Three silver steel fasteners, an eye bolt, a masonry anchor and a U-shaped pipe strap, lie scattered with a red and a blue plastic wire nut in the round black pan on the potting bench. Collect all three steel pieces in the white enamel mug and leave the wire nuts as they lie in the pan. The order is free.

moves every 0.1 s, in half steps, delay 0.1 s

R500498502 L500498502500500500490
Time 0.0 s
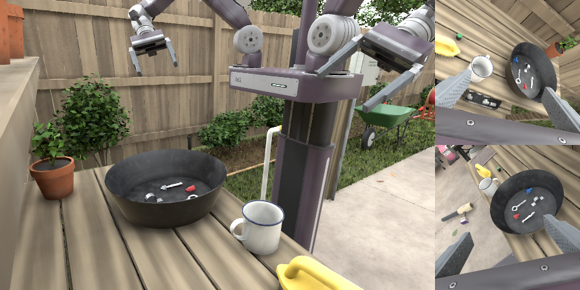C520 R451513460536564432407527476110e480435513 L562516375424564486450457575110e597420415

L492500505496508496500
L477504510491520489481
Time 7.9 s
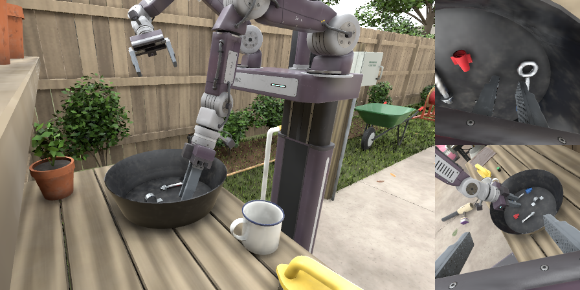C520 R451513460536564432407527476110e480435513 L480592391472592474523480405028e518468416

L506490501507532485500
L504488502511534491500
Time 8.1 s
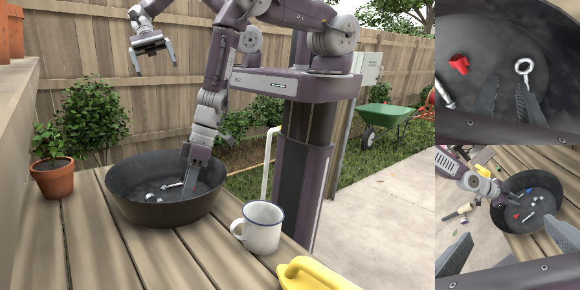C520 R451513460536564432407527476110e480435513 L480591392475594479510481402028e519467414

L506486499513534493500
R504498500 L506488501513534493500
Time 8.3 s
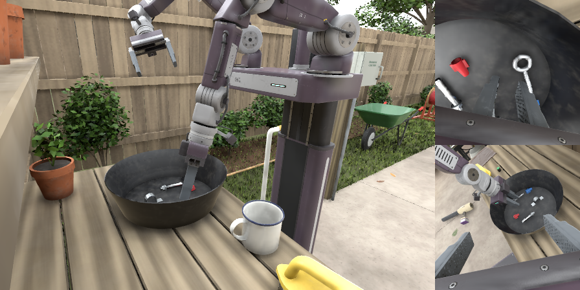C520 R451513460536564432407527476110e480435513 L481590392475596487498486401028e520465411

L506488501514534497500
L504488502514534501500
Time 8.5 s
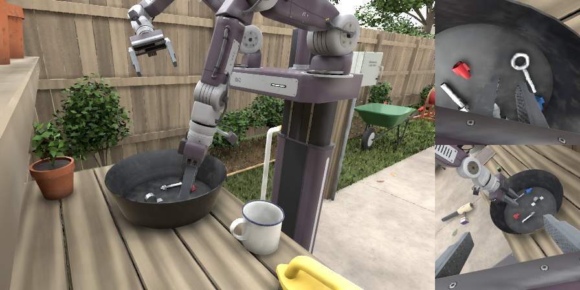C520 R451513460536564432407527476110e480435513 L481589392476597495485491402028e522465408

L502486502515532507500
L502486502515530513500
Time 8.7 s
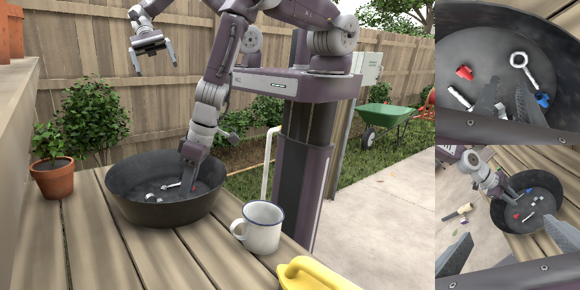C520 R451513460536564432407527476110e480435513 L481587392474597503474496404028e524465405

L500486502515528517500
L500488502514528521500
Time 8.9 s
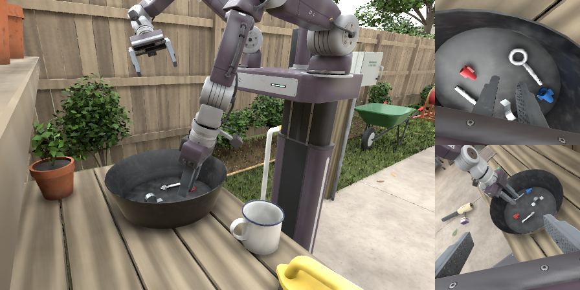C520 R451513460536564432407527476110e480435513 L481586392469595511464499407028e526465401

L500488498512526525500
L502490496508520525500
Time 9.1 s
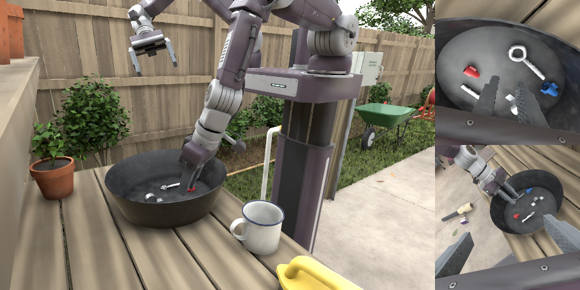C520 R451513460536564432407527476110e480435513 L481585392463591519456500410028e529466397

L502494496503512516500
hold
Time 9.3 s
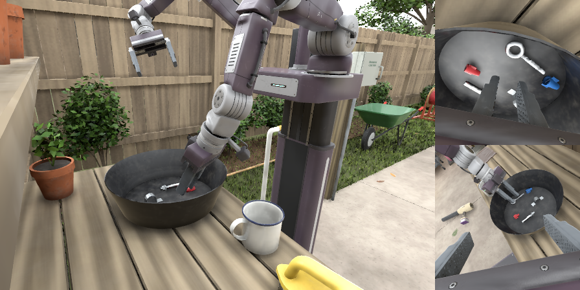C520 R451513460536564432407527476110e480435513 L481584391458588522451498413028e531467395

hold
hold
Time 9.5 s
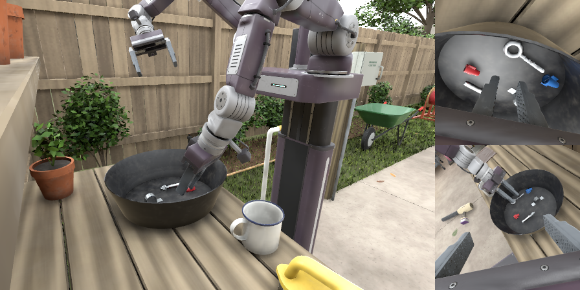C520 R451513460536564432407527476110e480435513 L481584391457588522451498413028e531467395

hold
L506500497497492490500
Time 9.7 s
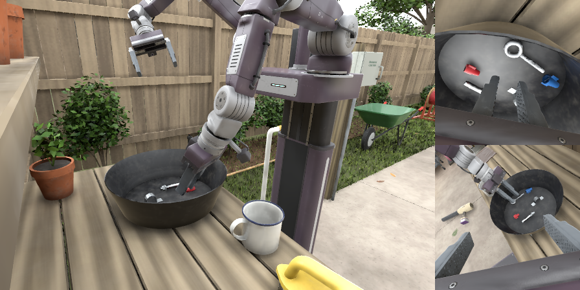C520 R451513460536564432407527476110e480435513 L480584391458588522451498413028e531467395

L507500493494482480500
L507500491490476477500
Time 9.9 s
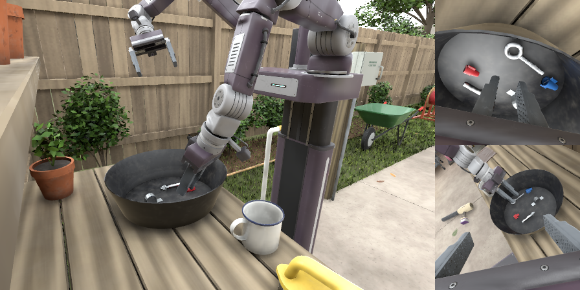C520 R451513460536564432407527476110e480435513 L481584390462591518456500410028e530466397

L505498492488474479500
L505496492487474483500
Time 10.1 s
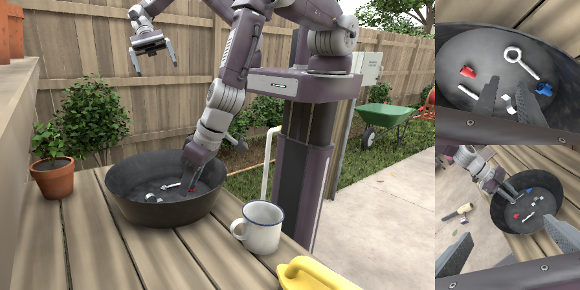C520 R451513460536564432407527476110e480435513 L482584390468594511465499406028e528464400

L505498490487472487500
L505498490487472491500
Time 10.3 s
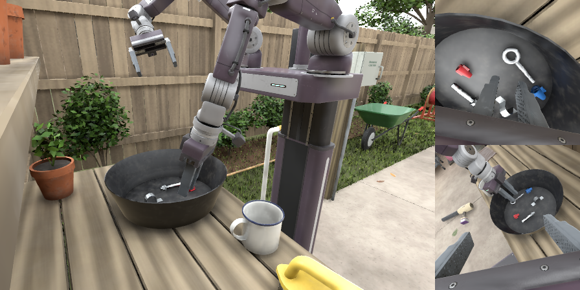C520 R451513460536564432407527476110e480435513 L482584388472596503474496403028e526463403

L505496492488470495500
L503494492488466501500
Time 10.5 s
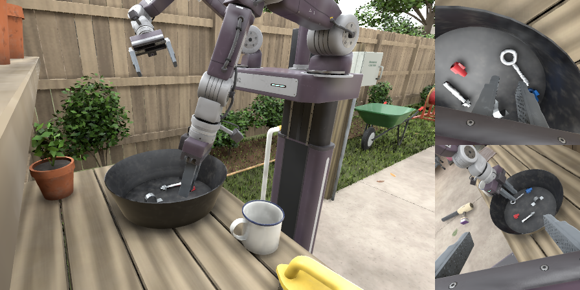C520 R451513460536564432407527476110e480435513 L482584387474597496484492402028e525462406

L503496492488464505500
L503496492489466507500
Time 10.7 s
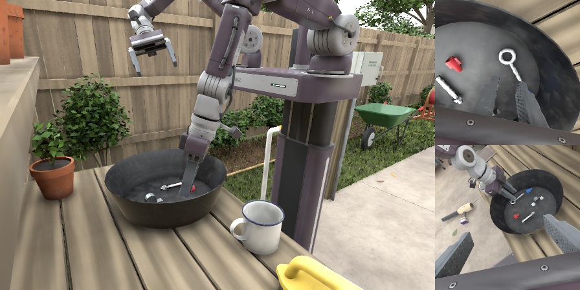C520 R451513460536564432407527476110e480435513 L482583386474596489498488401028e524461408

L505496490489466507500
L505498490491466511500
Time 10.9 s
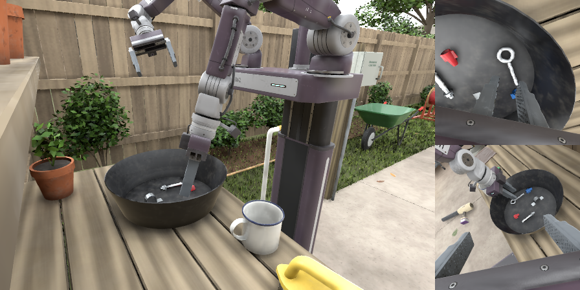C520 R451513460536564432407527476110e480435513 L482583385474595481510484402028e523460410

L503498490493466515500
L501500494498468518500
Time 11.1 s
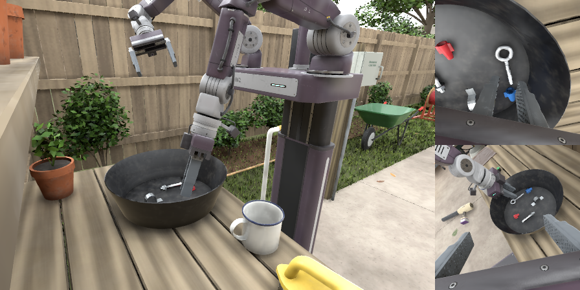C520 R451513460536564432407527476110e480435513 L482583384472593475523482404028e522460411

L501500494502470520500
L500500496506470522500
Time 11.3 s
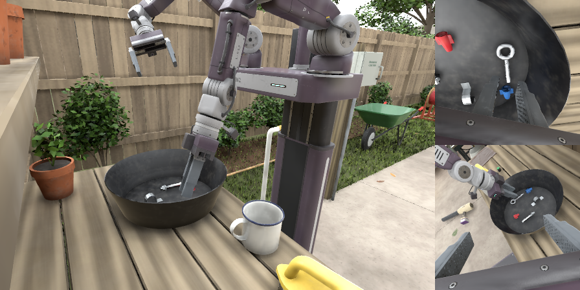C520 R451513460536564432407527476110e480435513 L482583383468591472535484408028e522461411

L500500498508470521500
L500504498512472523500
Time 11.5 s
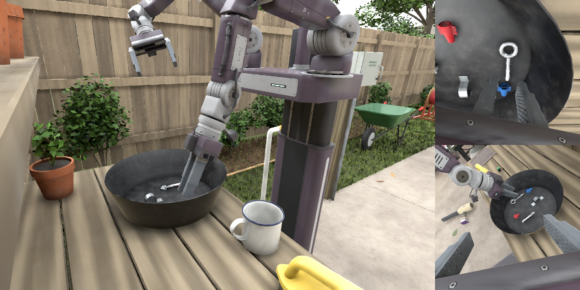C520 R451513460536564432407527476110e480435513 L481583383464589471546490412028e522462411

L500506498512476521500
L500502498509484513500
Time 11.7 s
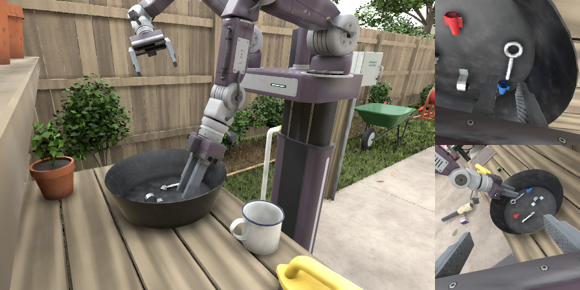C520 R451513460536564432407527476110e480435513 L481584383460587472554498416028e522463409

hold
L502498500
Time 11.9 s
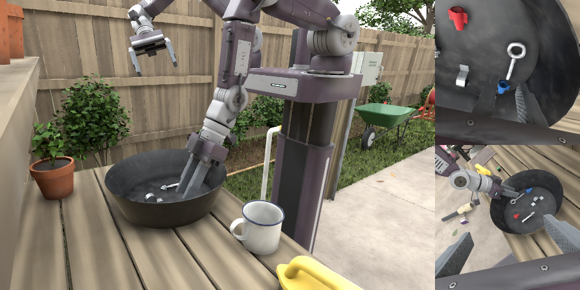C520 R451513460536564432407527476110e480435513 L481584383459587472556500417028e522463409

hold
L502504500
L502526498502502498500
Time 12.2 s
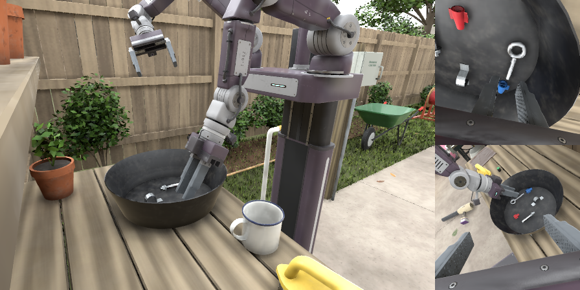C520 R451513460536564432407527476110e480435513 L481584383459587472556500417028e522463409

L504548498503502494500
L504550498503502494500
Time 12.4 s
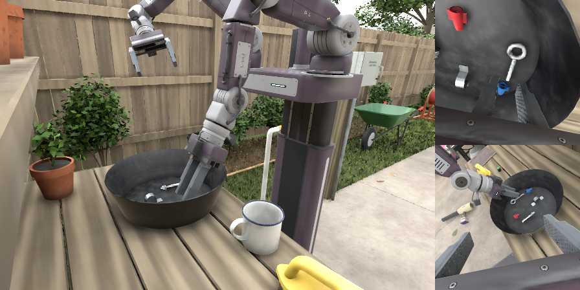C520 R451513461536564432407527476110e480435513 L481588383459587473556500417028e522468408

L504536500
L504518502
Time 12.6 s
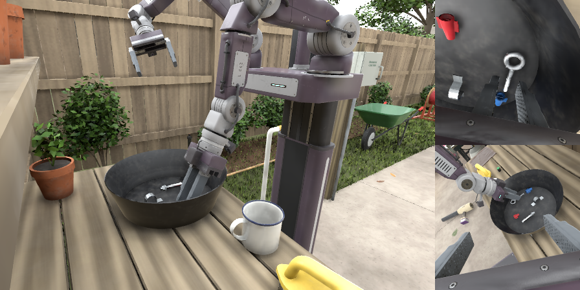C520 R451513460536564432407527476110e480435513 L481593382461589474555500417028e521472407

L502504502500500500500
hold
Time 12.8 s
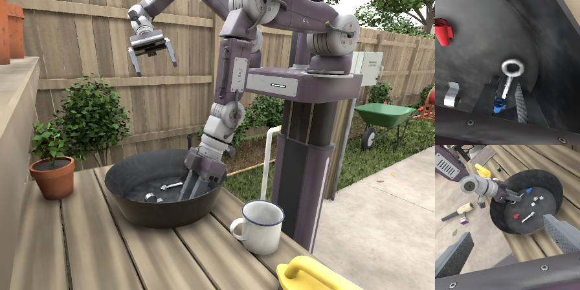C520 R451513460536564432407527476110e480434513 L481595382461589474555500417028e521472407

hold
L502500500500500500472
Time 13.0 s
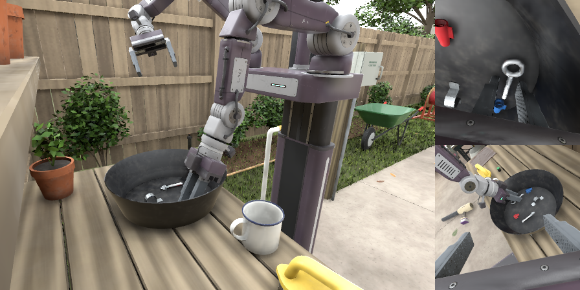C520 R451513460536564432407527476110e480435513 L481595382462589474555500417028e521472407

hold
hold
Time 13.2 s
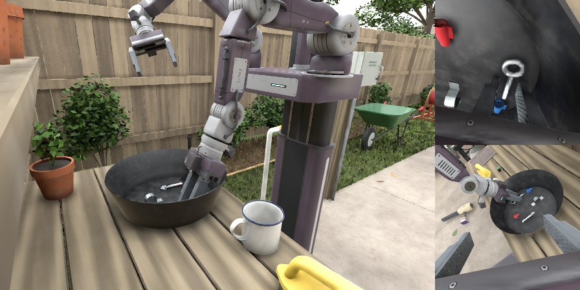C520 R451513460536564432407527476110e480435513 L481595382462589474555500417026e521472407

hold
L502494500
